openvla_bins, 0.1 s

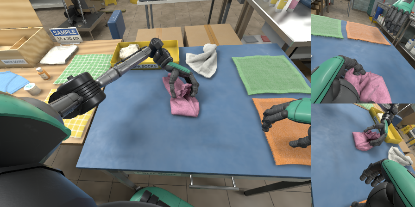R 324 81 366, 8 61 79, -66 -56 50, 47, tips 15 16 125, 21 78 125, 4 78 126, -12 78 122, -28 80 109. L 110 -36 554, 6 100 1, -100 6 4, 59, tips 15 -9 124, 21 -84 125, 4 -83 125, -12 -82 122, -28 -84 109. Base. Head 29 45. Camera 1270, -8 -60 -79

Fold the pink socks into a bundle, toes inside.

128 128 128 128 128 128 126 128 128 128 128 128 128 128 128 128 128 128 128 128 128 128 128 128 128 128 128 128 153 128 128 128 128 128 128 128 128 128 128 128 128 128 128 128 128 128 128 128 128
